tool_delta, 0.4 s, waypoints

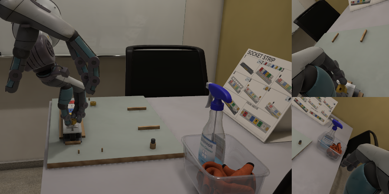R -173 175 598, 0 100 0, 97 0 24, 119, tips 21 -14 152, 30 130 154, 6 130 155. L -215 389 950, 1 100 0, -45 0 -89, 15, tips 22 -40 153, 34 -75 154, 9 -75 154. Base. Camera 487, 1 31 95, 100 -5 0

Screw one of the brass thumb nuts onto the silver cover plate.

R500500500t500500500i500500500m500500500 L499501508500500500485t501490497i499505498m500505498 B500500500
